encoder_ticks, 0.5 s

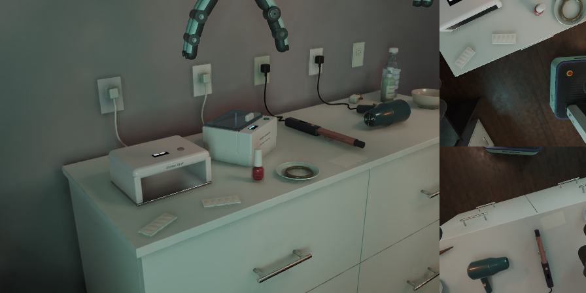R joints -35 32 4 73 -51 106 -82, 531 28 419, 0 0 -100, 0 100 0, 152, tips 0 -92 177, 15 90 178, -15 90 178. L joints 23 9 -8 84 -44 92 34, 457 578 351, 0 0 -100, 0 -100 0, 152, tips 0 92 177, 15 -91 178, -15 -91 178. Torso joints 516. Camera -334 818 457, 91 -23 -35, -26 -97 -3
1646,2411,2094,2884,1464,3258,1115,152,0,-92,177,15,90,178,-15,90,178,2314,2152,1962,3006,1552,3090,2440,152,0,92,177,15,-91,178,-15,-91,178,516

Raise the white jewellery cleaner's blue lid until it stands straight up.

1647,2411,2094,2884,1464,3258,1115,152,0,-92,177,15,90,178,-15,90,178,2300,2160,1969,3027,1569,3029,2519,140,0,81,177,15,-79,178,-15,-79,178,516
